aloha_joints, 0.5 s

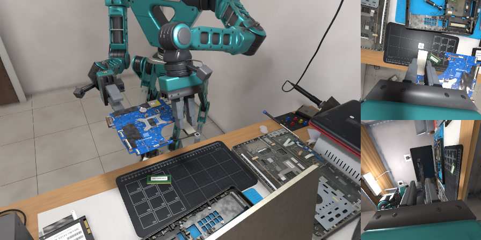R joints 21 -8 -16 87 -122 35 35, 588 59 912, 68 73 1, 0 1 -100, 25. L joints 78 31 -66 71 -126 99 78, 612 268 922, 24 24 -94, 73 -69 1, 22. Torso joints 135. Camera 1094 399 1319, -75 -23 -62, -31 95 4
[1.361, 0.545, -1.143, 1.232, -2.202, 1.728, 1.365, 0.23, 0.364, -0.146, -0.275, 1.525, -2.123, 0.610, 0.613, 0.27, 0.135]

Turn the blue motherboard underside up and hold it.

[1.360, 0.549, -1.138, 1.236, -2.197, 1.726, 1.366, 0.00, 0.464, -0.194, -0.291, 1.354, -2.081, 0.549, 0.547, 0.23, 0.135]
